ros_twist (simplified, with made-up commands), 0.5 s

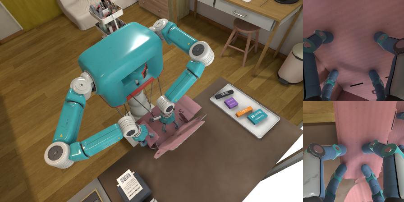R 357 -176 848, 2 27 -96, 74 64 19, 37, tips 0 -24 121, 26 0 122, 0 27 122, -25 0 122. L 362 -19 775, 1 0 -100, -94 -34 -1, 83, tips 0 48 123, 48 0 123, 0 -48 123, -48 0 123. Base. Camera 741 -309 1739, -49 28 -82, 66 74 -14

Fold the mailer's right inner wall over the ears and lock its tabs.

right_twist: {linear: {x: 0.000, y: 0.000, z: -0.001}, angular: {x: 0.00, y: 0.00, z: 0.00}}
right_gripper: {position: 0.062}
right_thumb: {thumb_x: 0.000, thumb_y: 0.013, thumb_z: -0.003}
right_index: {index_x: 0.002, index_y: 0.000, index_z: 0.001}
right_middle: {middle_x: 0.000, middle_y: 0.001, middle_z: 0.001}
right_ring: {ring_x: 0.009, ring_y: 0.000, ring_z: -0.001}
left_twist: {linear: {x: 0.000, y: 0.000, z: 0.000}, angular: {x: 0.00, y: 0.00, z: 0.00}}
left_gripper: {position: 0.083}
left_thumb: {thumb_x: 0.000, thumb_y: 0.000, thumb_z: 0.000}
left_index: {index_x: 0.000, index_y: 0.000, index_z: 0.000}
left_middle: {middle_x: 0.000, middle_y: 0.000, middle_z: 0.000}
left_ring: {ring_x: 0.000, ring_y: 0.000, ring_z: 0.000}
cmd_vel: {linear: {x: 0.000, y: 0.000}, angular: {z: 0.000}}
